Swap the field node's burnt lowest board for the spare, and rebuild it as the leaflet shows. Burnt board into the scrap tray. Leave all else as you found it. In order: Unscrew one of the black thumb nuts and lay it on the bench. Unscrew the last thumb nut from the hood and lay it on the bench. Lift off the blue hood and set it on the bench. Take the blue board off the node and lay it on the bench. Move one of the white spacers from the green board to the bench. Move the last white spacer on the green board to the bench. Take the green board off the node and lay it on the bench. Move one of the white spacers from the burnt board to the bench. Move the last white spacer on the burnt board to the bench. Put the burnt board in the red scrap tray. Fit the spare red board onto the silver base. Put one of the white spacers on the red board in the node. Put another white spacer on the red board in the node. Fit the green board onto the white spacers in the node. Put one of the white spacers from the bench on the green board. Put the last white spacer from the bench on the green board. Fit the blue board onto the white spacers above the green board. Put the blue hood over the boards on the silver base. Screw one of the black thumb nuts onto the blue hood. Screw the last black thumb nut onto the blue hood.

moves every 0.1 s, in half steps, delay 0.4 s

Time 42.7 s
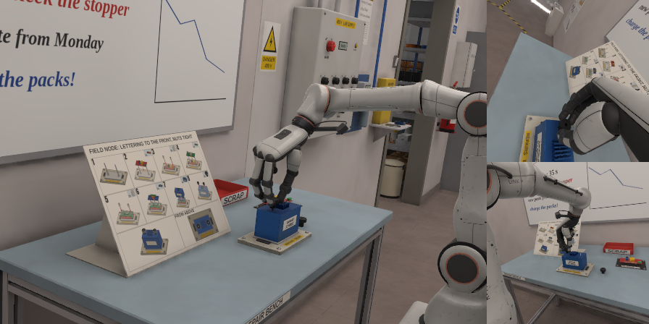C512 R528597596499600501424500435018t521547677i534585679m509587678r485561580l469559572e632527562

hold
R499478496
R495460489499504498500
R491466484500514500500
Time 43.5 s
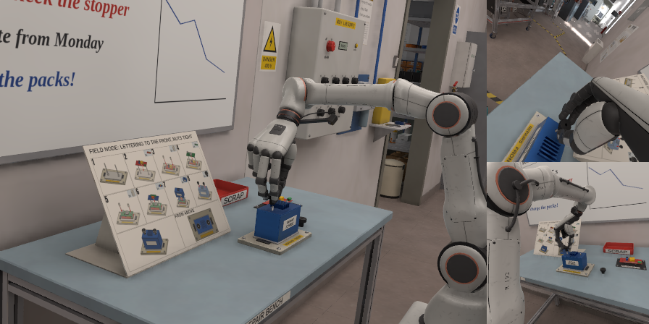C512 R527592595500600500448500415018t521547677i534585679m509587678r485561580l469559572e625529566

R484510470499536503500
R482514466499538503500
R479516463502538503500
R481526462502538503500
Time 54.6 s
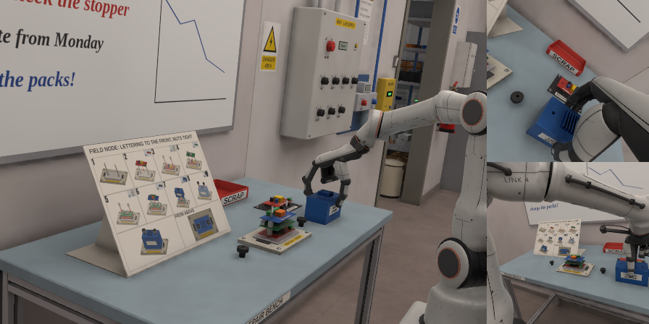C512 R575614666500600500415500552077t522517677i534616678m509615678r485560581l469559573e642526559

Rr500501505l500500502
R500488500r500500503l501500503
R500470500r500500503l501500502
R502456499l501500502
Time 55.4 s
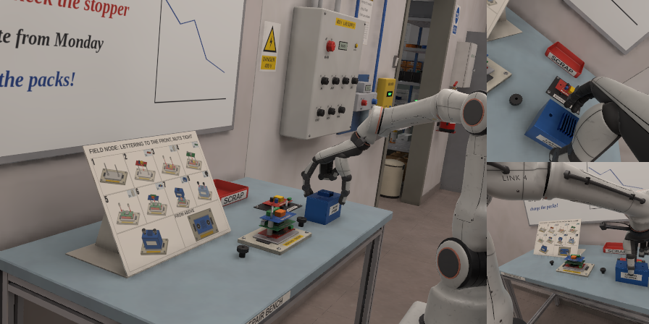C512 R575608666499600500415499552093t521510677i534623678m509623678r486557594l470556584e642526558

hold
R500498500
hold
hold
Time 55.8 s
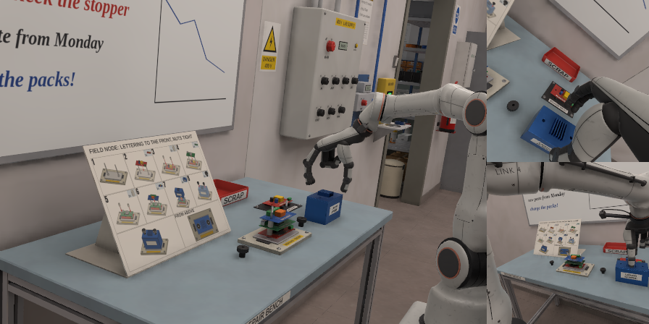C512 R575600666500600500415499553093t521510677i534623678m509623678r486557594l470556585e643526557

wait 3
R499500498
hold
hold
R502498499
R501496497t500503500i500497500m500497500
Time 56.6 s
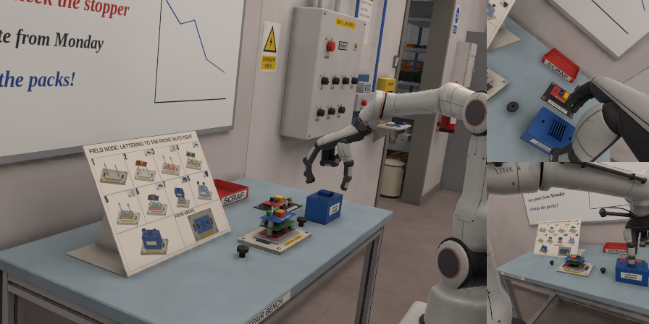C512 R575599666500600500415500552093t521510677i534623678m509623678r486557594l470556585e643526557

R491486484t500509500i500492500m500491500
R478476469t500512500i500488500m500488500
R463478446t500511500i500488500m500488500
R450490428t500510500i500489500m500494500
R445494416t500507500i500495500m500494500
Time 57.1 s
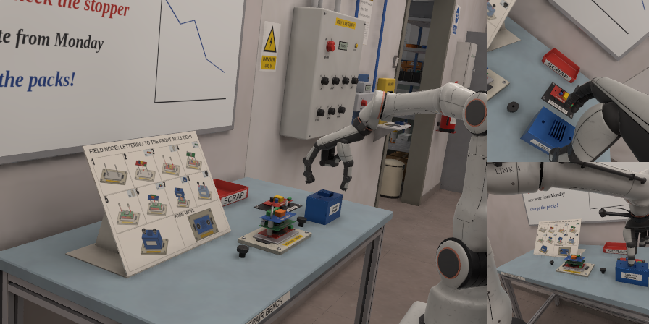C512 R574599665500600500415500553089t521511677i534622678m509622678r486557594l470556585e643526556

R445494416t500502500i500496500m500496500
R442494416t500502500
R444496419t500502499i500497499m500498499r500500499l500500499
R445496416t500501500i500499500m500499500r500500499l500499500
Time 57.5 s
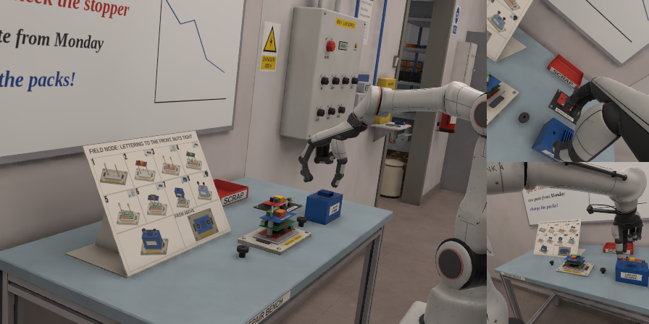C512 R565596653500600500415500553061t521525677i534607678m509609678r486557594l470556585e647526548

R444496415t500501500i500501500r500501500
R442494416r500500501l500500501
R443494418
R446496421
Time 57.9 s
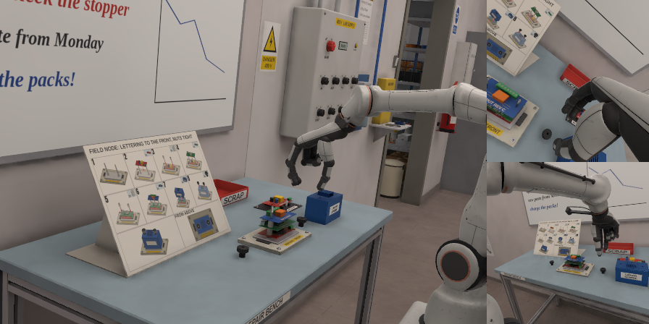C512 R553595634500600501415500553054t522528676i534603678m509604678r486557594l470556584e653527544

R449498426
R460506442
R477514463
R491512484
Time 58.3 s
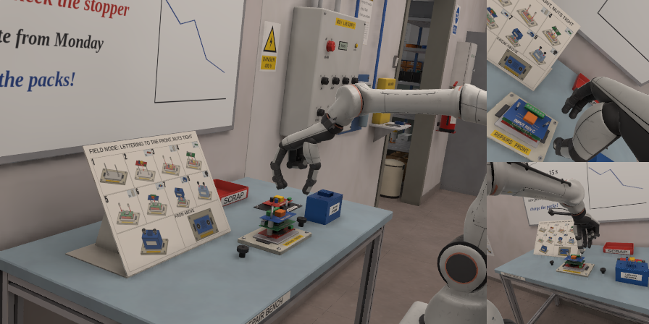C512 R540594616501600501415500553055t522529676i534605678m509604678r486557594l469555585e657527545

hold
hold
hold
hold
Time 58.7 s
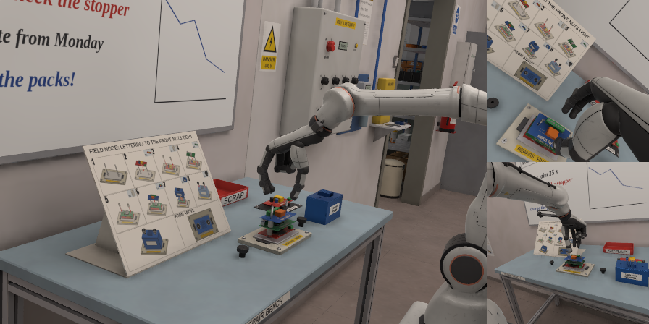C512 R533596605501600501415500553055t522529676i534605678m509604678r486557594l469555585e657527547

hold
R501500502
R502500503
hold
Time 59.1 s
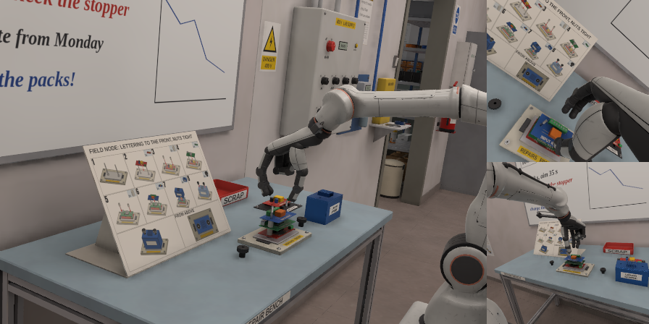C512 R533596605500600500415500553055t522529676i534605678m509604678r486557594l469555585e657527547

hold
hold
R500520500
R500540500
R502542499
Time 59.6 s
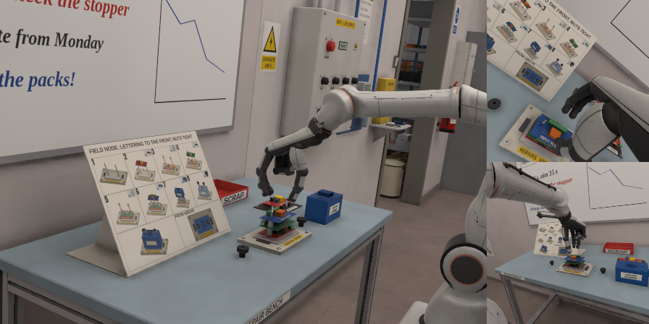C512 R533596605500600500415500553055t522529676i534605678m509604678r486557594l469555585e657527547

R502534499
R502530499
R501526502
R501512502
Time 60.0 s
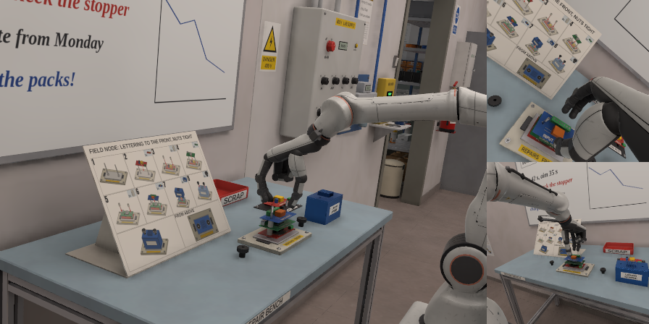C512 R533603605500600500415500553055t522529676i534605678m509604678r486557594l469555585e656527548

R503504501
hold
hold
Rt501508500i497497500m498496500
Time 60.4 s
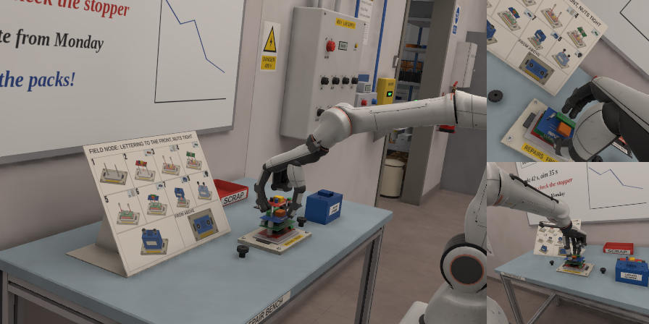C512 R533608605500600500415500553055t522529676i534605678m509604678r486557594l469555585e655527548

Rt499508501i498497501m498497501
Rt500513499i500493499m498493498
Rt501514498i501493499m498493498
Rt502514498i500493499m499493498
Rt501513498i499493499m499493498
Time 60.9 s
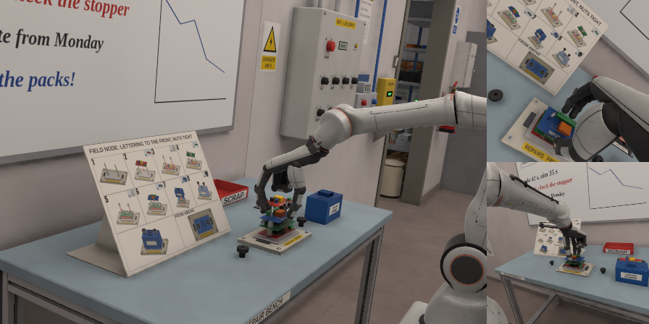C512 R533608605500600500415500553049t522533677i532603678m508602678r486557594l469555585e656527548

Rt500513498m499493498
Rt499514497
hold
Rt500515497
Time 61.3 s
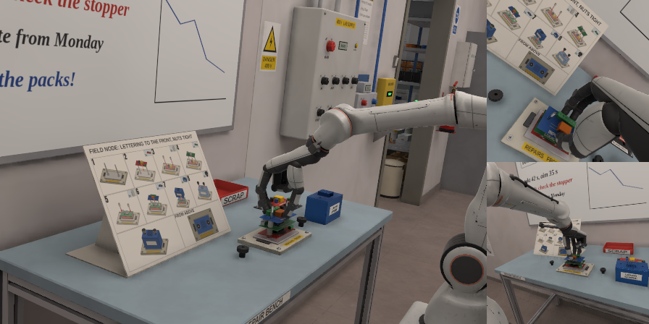C512 R533608605500600500415500553038t522539677i533598678m506598677r486557594l469555585e656527548

hold
hold
R500494500
R502484499
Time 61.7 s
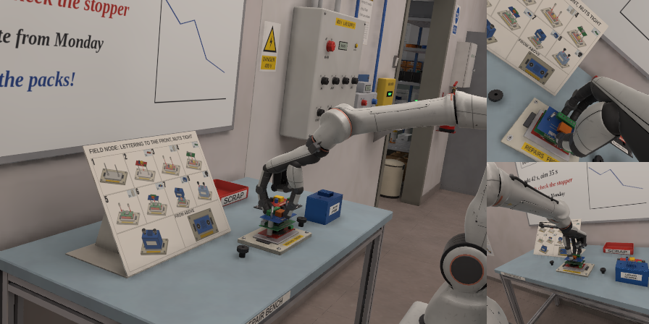C512 R533608605500600500415500553037t521539678i532597678m505598677r486557594l469555585e656527548

R503468501
R503454501
R501446502
R501448502
R501468502
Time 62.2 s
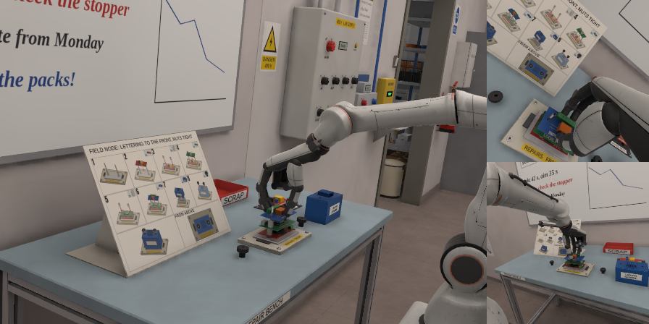C512 R533605605500600500415500553037t520539678i532597678m505598677r486557594l469555585e656527548

hold
hold
hold
hold
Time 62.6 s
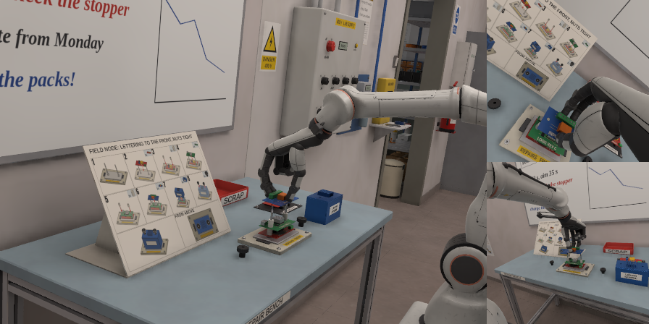C512 R533595605500600500415500553037t520539678i532597678m505598677r486557594l469555585e657527547

R502492499
R502486496
R499480481
R496478462
R489490435499498498500
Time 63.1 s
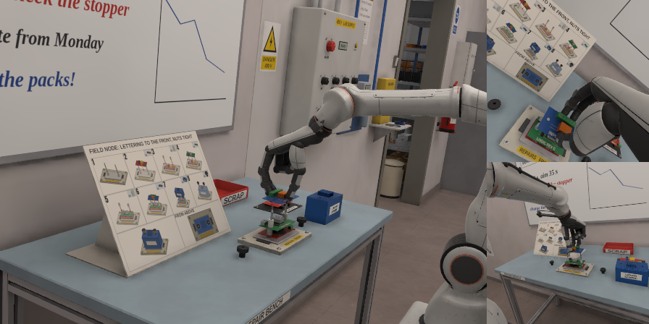C512 R533595605500600500415500553037t520539678i532597678m505598677r486557594l469555585e657527547

R486510413
R484528402498500497500
R486536405
R486550410496500498500
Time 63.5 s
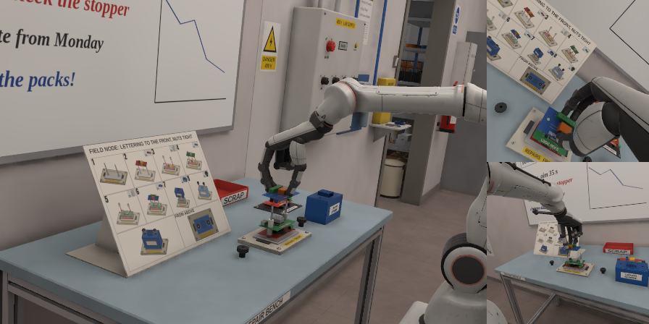C512 R532591596500600500415500552037t520539678i532597678m505598677r486557594l469555585e659528548

R488562416
R488570423496500498500
R489572425
R490568429
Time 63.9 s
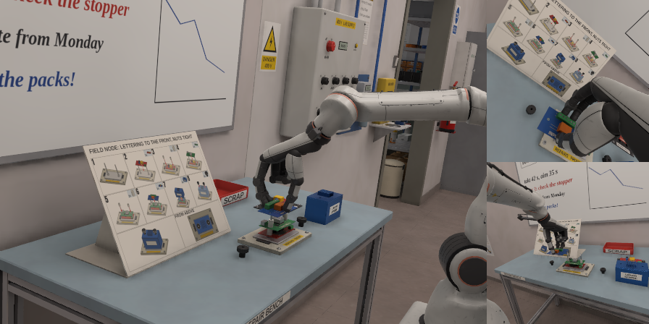C512 R528599575502600500415502553037t520539678i532597678m505598677r486557594l469555585e660528552

R491562438497498499500
R496552462
R499540484
R502526496496500501500
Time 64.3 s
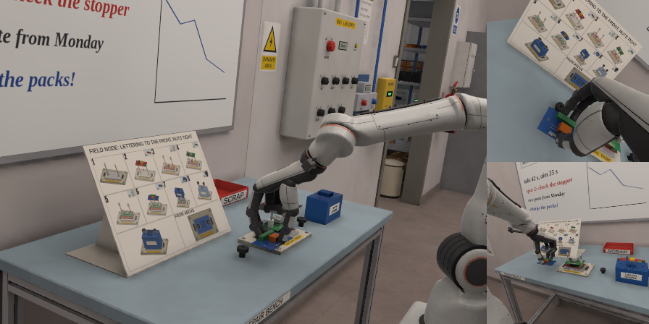C512 R526615559503600499415503553037t520539678i532597678m505598677r486557594l469555585e655527554

R501516502
R501508502
hold
Ri500497499
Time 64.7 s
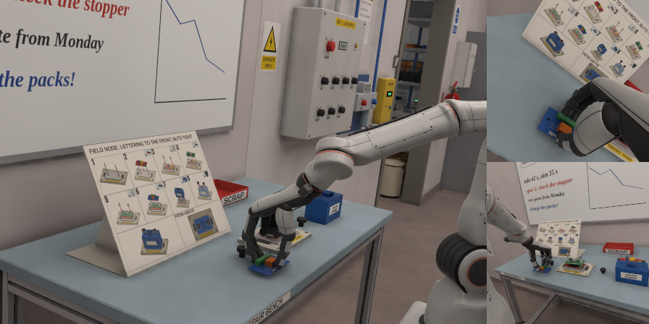C512 R525624553504600498415504553037t520539678i532597678m505598677r486557594l469555585e650526554

hold
Rt501511498m500495499
Rt500504499i500499500m500498499
R502498503t500499500i500500501m500501500
R502482503t500498500i500501500m500502500
R501464502t500498500i500502500m500503500
R501458502t500497500i500503500m500503500
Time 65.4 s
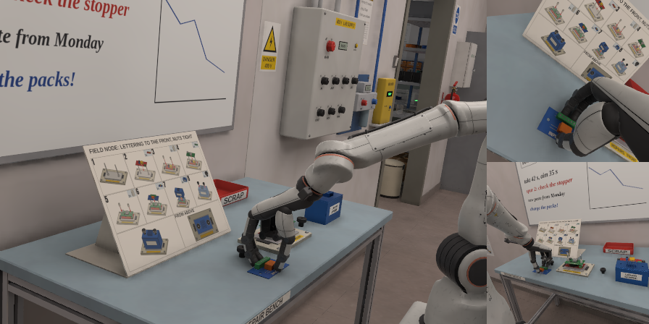C512 R525625553503600497415504553037t520539678i532597677m505598677r486557594l469555585e650526554

R501464502t501490499i501509500m502508500
R501480502i501509501m503508501
Rt501494499i501505500m503505500
Ri501500500m502500500
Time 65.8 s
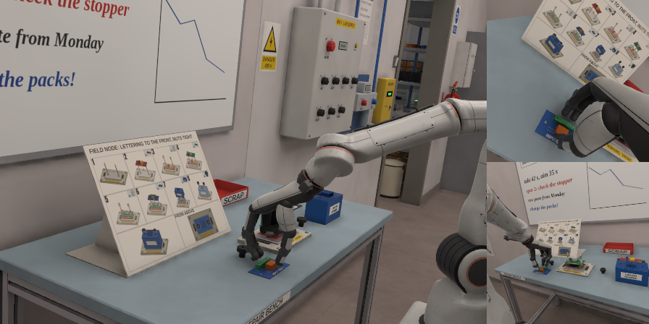C512 R525619553503600497415504553042t519536678i532599678m504601677r486557594l469555585e652526554

Rt501500500i500497500m501497500
R502496503t501505500i500498500m501498500
R504480512t501510500i500493500m501494500
R508460526501500502500t500512500i500489500m501489500
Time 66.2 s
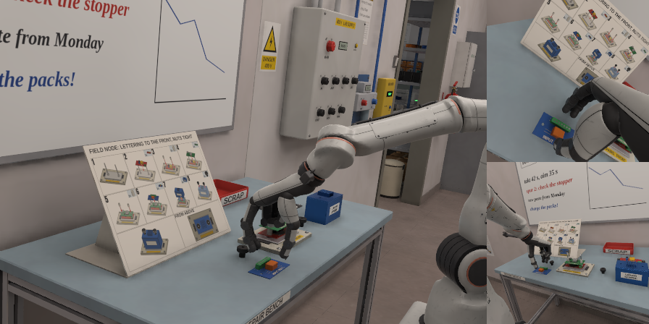C512 R525617553504600497415505553058t521528677i533606678m508608677r486557594l469555585e653526554

R514450549502500503500t500511500i500488500m500489500
R519448570t500510500i500488500m500488500
R520450578501500502500t500504500i500495500m500490500
R521448583502500503500t500503500i500495500m500495500
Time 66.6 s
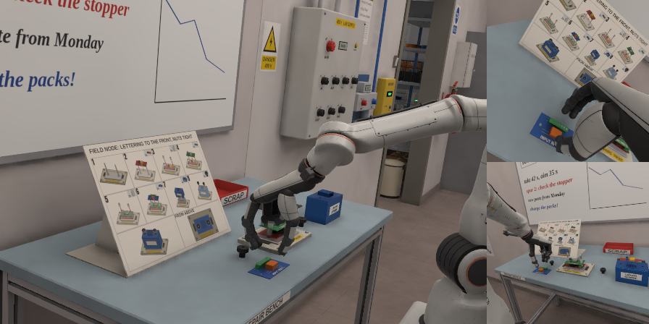C512 R525613556503600497415504553041t522537677i534599678m509600678r486557594l469555585e655527554

R522450585504500502500t500500499i500499500m499500500r500500499
R522454585504500502500t500509498i499495499m500498499r500500498l501500498
R521464587505502504500t500501500i500499500m500498500r500500499l501500500
R523472593505502504500t500507498i500496499m500496499r500500499l501500499
